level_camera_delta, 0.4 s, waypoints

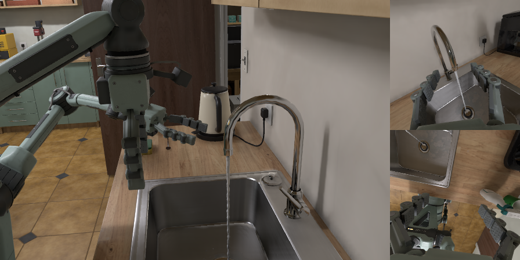R -100 256 502, 0 100 0, 9 0 -100, 116. L -9 332 846, 91 22 -36, -37 0 -93, 79. Camera 1502, -1 36 93, 100 4 0

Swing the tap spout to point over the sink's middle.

R500500500500500500500 L460494503500500501501
